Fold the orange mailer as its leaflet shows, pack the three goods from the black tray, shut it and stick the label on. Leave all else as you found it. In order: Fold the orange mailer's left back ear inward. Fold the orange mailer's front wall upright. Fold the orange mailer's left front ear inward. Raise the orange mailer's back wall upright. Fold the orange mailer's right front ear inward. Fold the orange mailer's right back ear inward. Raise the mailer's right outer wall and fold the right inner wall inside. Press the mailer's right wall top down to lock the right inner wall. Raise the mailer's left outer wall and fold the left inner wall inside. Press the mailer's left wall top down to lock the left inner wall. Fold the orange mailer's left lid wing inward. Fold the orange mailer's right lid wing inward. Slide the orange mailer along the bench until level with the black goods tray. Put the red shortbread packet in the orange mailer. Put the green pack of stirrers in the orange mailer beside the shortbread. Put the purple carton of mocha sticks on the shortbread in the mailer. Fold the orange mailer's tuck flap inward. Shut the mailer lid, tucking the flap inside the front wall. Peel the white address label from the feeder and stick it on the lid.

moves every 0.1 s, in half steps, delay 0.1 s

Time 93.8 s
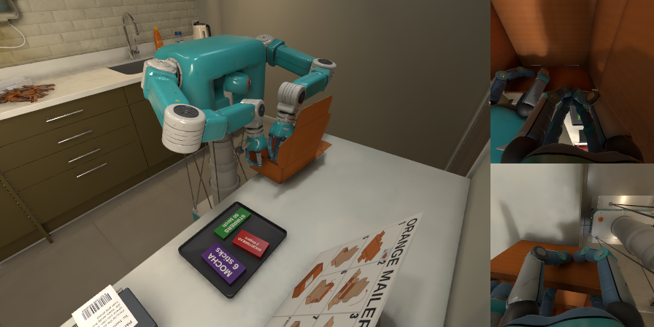C535 R510634435511599495493506600014t500489617i511500618m500516618r486500617e463566381 L522621425477595477597523498000t500506624i508500625m500494625r492500624e573571499

R500500502 L498518502t500494497m500508496r508500496
L500520502
R500498500 L502524500i491500495m500507496
L502528500
R500498500 L502530500
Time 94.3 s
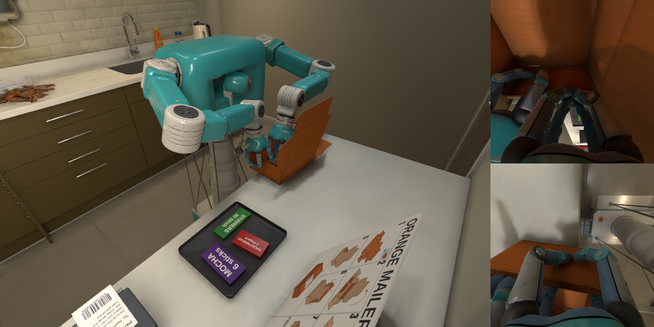C535 R510635435511599495493506600014t500488617i511500618m500516618r486500617e463567381 L522622426477594476597523497000t500506624i508500625m500495623r492500624e574572500

L504530500t500495497
L504530500r507500497
R502494498i481500487 Li491500495m500506497
hold
Li492500495
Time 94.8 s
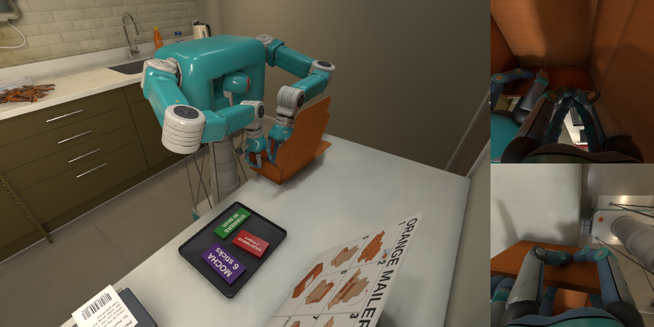C535 R510635435511599494493506600014t500488616i511500618m500516618r486500617e463567381 L521622426476594475597523497000t500506624i508500625m500495623r492500623e574572500

Rt500503498i488500493m500491495r507500496 Lr506500497
Rt500499501i494500497m500497499r501500500 L504530498i492500496
Rt500496502i499500499m500502500r496500501 Lt500495497
Rt500495502i502500501m499505501r493500502 L504530500
Rt500495502i505500502m499506502r492500502 L504524498r506500498
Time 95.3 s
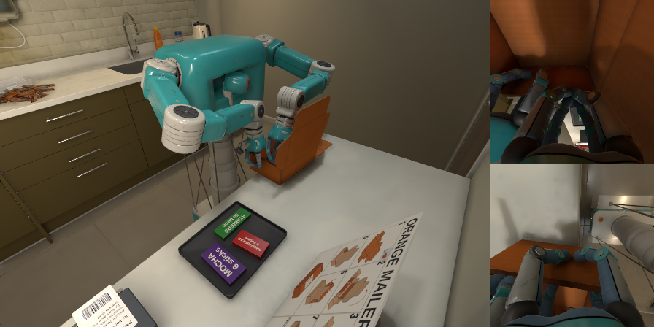C535 R510635435512599494493506600021t500484619i513500618m500518619r483500618e463567381 L521623426477594475597523497000t500506624i508500624m500495622r492500622e574573500

Rt500498503i501500502m500503502r495500503 L504516498i492500496m500505498
Rt500499503i502500502m500503502r496500503 L504510498
L504502498r505500498
Ri500500501m500500501r500500501 L502506498
Rt500502501i500500502m500499501r502500501 L500514500
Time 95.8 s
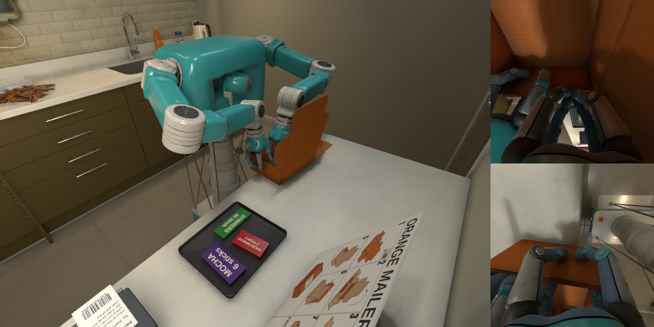C535 R511635435511599495493506600028t500482622i515500621m500523622r477500622e463567381 L522623425477594476597523497000t500506624i508500624m500494623r492500623e573572500

Rt500503501m500498501 L500518500t500496497
Rt500503501i498500502m500498501r503500501 L500498500500500500500
Rt500504501i497500501m500497501r504500501
Rt500505500i495500500m500496500r505500500 Li493500496
Rt500501500i494500500m500495500r506500500
